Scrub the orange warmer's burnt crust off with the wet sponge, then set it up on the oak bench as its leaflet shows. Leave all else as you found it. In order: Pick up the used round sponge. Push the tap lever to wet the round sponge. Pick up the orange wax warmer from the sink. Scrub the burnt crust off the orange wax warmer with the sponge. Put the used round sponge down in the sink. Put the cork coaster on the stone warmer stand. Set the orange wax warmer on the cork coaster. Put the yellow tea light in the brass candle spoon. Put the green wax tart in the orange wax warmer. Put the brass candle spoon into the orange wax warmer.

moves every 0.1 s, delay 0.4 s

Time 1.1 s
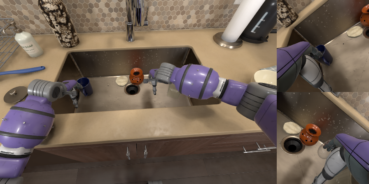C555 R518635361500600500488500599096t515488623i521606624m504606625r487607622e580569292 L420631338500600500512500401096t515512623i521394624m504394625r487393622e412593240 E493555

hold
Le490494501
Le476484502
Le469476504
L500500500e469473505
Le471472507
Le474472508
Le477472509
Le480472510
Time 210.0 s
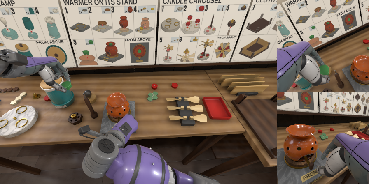C548 R485616313480590539567484572011t515528624i515566626m507543574r490540566e546604254 L440571326524597503503502400016t515474624i515432625m506455564r490457557e374527248 E500548

R534489518499483497500e553479510 L540525508500499500500t501489497i502511497r500500499e525505543
R534489518500482497500e553475507 L536527507t501494499i501507499e525509537
R535489518500482497500e553471504 L527529505t501495499i501506499r500500501e520513528
R535488518500482496500e551467502 L518528503i501505499m500500501e515514518
R534488518500482496500e547463500 L510526502t500493498i501507498e509513510
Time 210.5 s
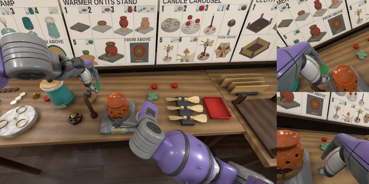C548 R501611321475591532543481588011t515528624i515566626m507543574r490540566e567599258 L462578330524597503505502400015t515474624i515432625m506455563r490457556e382527268 E500548

R533489518500483497500e543461499 L506523501t500494499i501506499
R534490519499483497500 L503515501m500500501
R535489519499482497500 Lr500501501
R532489517499483497500 L500500500
R528491515500486498500
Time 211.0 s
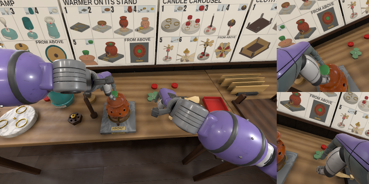C548 R520605331472593522507479597011t515528624i515566626m507543574r490540566e598579260 L473594332524597503505502400016t515475624i515432625m506455564r490457557e392534282 E500548

R517495509500492499500 L500500500500499500500
L500500500
hold
R500500500500500500500
hold
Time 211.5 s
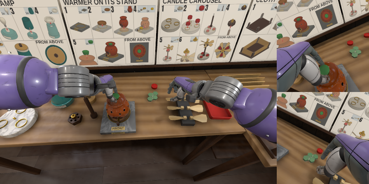C548 R535600338472595514481480596011t515528624i515566626m507543574r490540566e611563258 L473595332524597503506502400016t515475624i516432625m506455565r490458558e392534282 E500548

hold
hold
hold
hold
hold
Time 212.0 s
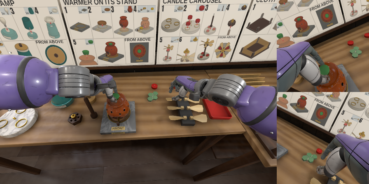C548 R535600338472595514480480596011t515528624i515566626m507543574r490540566e611562258 L474595332524597504506502400016t515475624i516432625m506455565r490458558e392534282 E500548

hold
hold
hold
hold
hold
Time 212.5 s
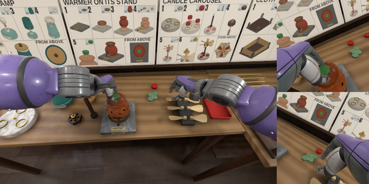C548 R535600338472595514481480596011t515528624i515566626m507543574r490540566e611562258 L474595332524597504506502400016t515475624i516432625m506455565r490458558e392534282 E500548

hold
hold
hold
hold
hold
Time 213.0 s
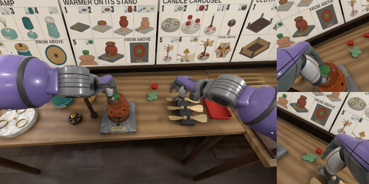C548 R535600338472595514481480596011t515528624i515566626m507543574r490540566e611562258 L474595332524597504506502400016t515475624i516432625m506455565r490458558e392534282 E500548

hold
hold
hold
hold
hold
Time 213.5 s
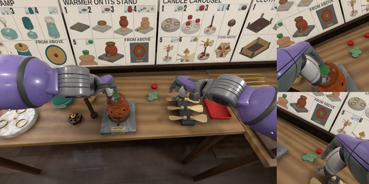C548 R535600338472595514481480596011t515528624i515566626m507543574r490540566e611562258 L474595332524597504506502400016t515475624i516432625m506455565r490458558e392534282 E500548

hold
hold
hold
hold
hold
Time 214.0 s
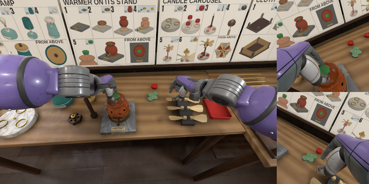C548 R535600338472595514481480596011t515528624i515566626m507543574r490540566e611562258 L474595332524597504506502400016t515475624i516432625m506455565r490458558e392534282 E500548

hold
hold
hold
hold
hold
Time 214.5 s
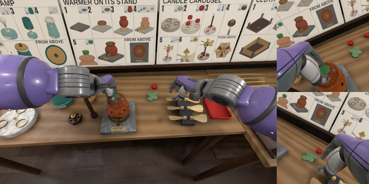C548 R535600338472595514481480596011t515528624i515566626m507543574r490540566e611562258 L474595332524597504506502400016t515475624i516432625m506455565r490458558e392534282 E500548

hold
hold
hold
hold
hold
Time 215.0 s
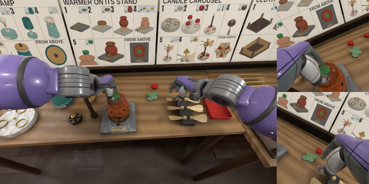C548 R535600338472595514481480596011t515528624i515566626m507543574r490540566e611562258 L474595332524597504506502400016t515475624i516432625m506455565r490458558e392534282 E500548

hold
hold
hold
hold
hold
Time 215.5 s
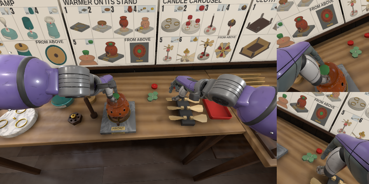C548 R535600338472595514481480596011t515528624i515566626m507543574r490540566e611562258 L474595332524597504506502400016t515475624i516432625m506455565r490458558e392534282 E500548

hold
hold
hold
hold
hold
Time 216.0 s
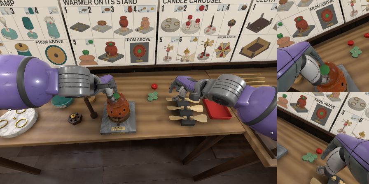C548 R535600338472595514481480596011t515528624i515566626m507543574r490540566e611562258 L474595332524597504506502400016t515475624i516432625m506455565r490458558e392534282 E500548

hold
hold
hold
hold
hold
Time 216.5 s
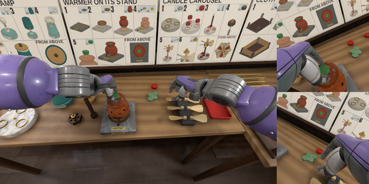C548 R535600338472595514481480596011t515528624i515566626m507543574r490540566e611562258 L474595332524597504506502400016t515475624i516432625m506455565r490458558e392534282 E500548

hold
L500507501
L500513501
L500514500
L500509500t501495499i500504499
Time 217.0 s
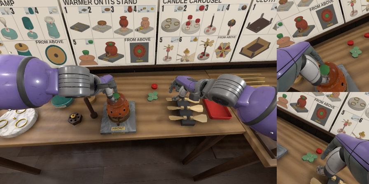C548 R535600338472595514481480596011t515528624i515566626m507543574r490540566e611562258 L474595332524597504506502400016t515475624i516432625m506455565r490458558e392534282 E500548

L500505500t500498500i500501500
Lt500501500i500499500
Lt500502500i500499500
Lt500502500i500498500
Lt500503500i500498500
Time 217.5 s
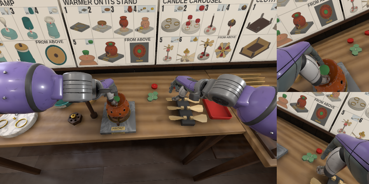C548 R535600338472595514481480596011t515528624i515566626m507543574r490540566e611562258 L474600332524597503506502400016t515475625i515431625m506455565r490458558e393537283 E500548

Lt500505500i500495500m500500501r500500501
Li500496500m500501505r500501504
Lm500501507r500501505
Lm500501507r500501505
L500498500t500503500m500500505r500501504
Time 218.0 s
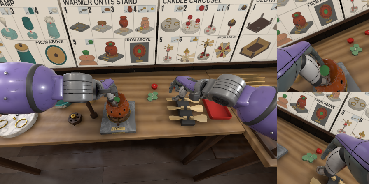C548 R535600338472595514481480596011t515528624i515566626m507543574r490540566e611562258 L474600332524597503506502400022t515478625i515428626m506455565r490458558e393538283 E500548

L500488500
Rt500497500i500502500 L499475500t500503500r500500502
Rt500492500i500508500 L498464500t500501500m500500501r500500501e494480496
Rt500487500i500513500 L495459498t500502500i500497500e493476494
Rt500484500i499516500 L486460496t500507500i500492500e487477485
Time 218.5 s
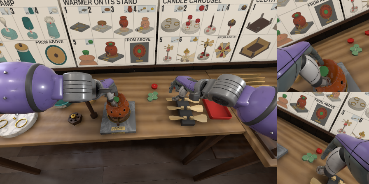C548 R535600338472595514481480596011t515528624i515566626m507543574r490540566e611562258 L474598332525597503506502400025t515481624i515425626m506456573r490460565e393537282 E500548

L476463493t500508500i500491500
L467464490
L462470488
L466475490
L474481493
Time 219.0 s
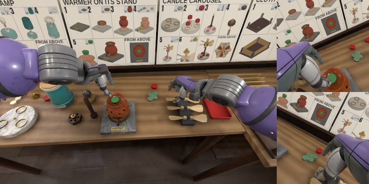C548 R535600339472595514481480596035t515512624i515582626m507543574r490540566e611562258 L468579331525597504506502400035t515487624i515419626m506456574r490460566e387526276 E500548

L486489496
L495496499
hold
hold
hold
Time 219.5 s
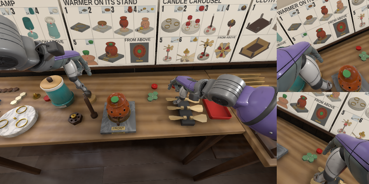C548 R535600339472595514481480596039t515509624i514584626m507543574r490540566e611562258 L453567326525597504506502400039t515490624i515416626m506456574r490460566e378524260 E500548

hold
hold
hold
hold
hold
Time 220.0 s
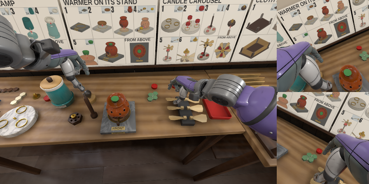C548 R535600339472595514481480596039t515509624i514584626m507543574r490540566e611562258 L453567326525597503506502400039t515490624i515416626m506456574r490460566e378524260 E500548

hold
hold
hold
hold
hold
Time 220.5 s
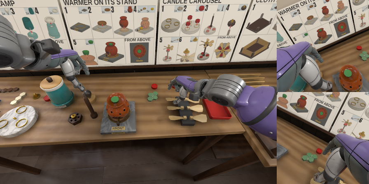C548 R535600339472595514481480596039t515509624i514584626m507543574r490540566e611562258 L453567326525597503506502400039t515490624i515416626m506456574r490460566e378524260 E500548

hold
hold
hold
hold
hold
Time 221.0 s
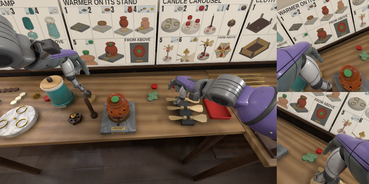C548 R535600339472595514481480596039t515509624i514584626m507543574r490540566e611562258 L453567326525597503506502400039t515490624i515416626m506456574r490460566e378524260 E500548

hold
hold
hold
hold
hold
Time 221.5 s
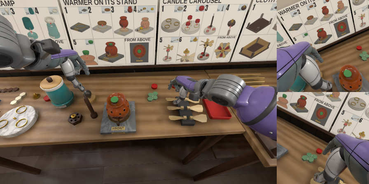C548 R535600339472595514481480596039t515509624i514584626m507543574r490540566e611562258 L453567326525597503506502400039t515490624i515416626m506456574r490460566e378524260 E500548

hold
hold
hold
hold
hold
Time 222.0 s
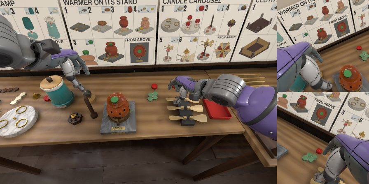C548 R535600339472595514481480596039t515509624i514584626m507543574r490540566e611562258 L453567326525597503506502400039t515490624i515416626m506456574r490460566e378524260 E500548

hold
hold
hold
hold
hold
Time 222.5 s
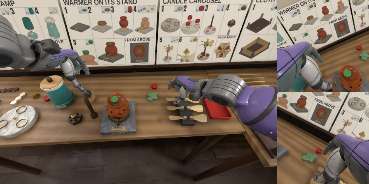C548 R535600339472595514481480596039t515509624i514584626m507543574r490540566e611562258 L453567326525597503506502400039t515490624i515416626m506456574r490460566e378524260 E500548

hold
hold
hold
hold
hold
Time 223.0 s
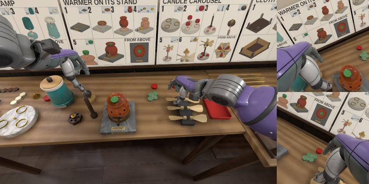C548 R535600339472595514481480596039t515509624i514584626m507543574r490540566e611562258 L453567326525597503506502400039t515490624i515416626m506456574r490460566e378524260 E500548

hold
hold
hold
hold
hold
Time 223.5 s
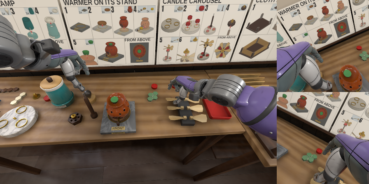C548 R535600339472595514481480596039t515509624i514584626m507543574r490540566e611562258 L453567326525597503506502400039t515490624i515416626m506456574r490460566e378524260 E500548

hold
hold
hold
hold
hold
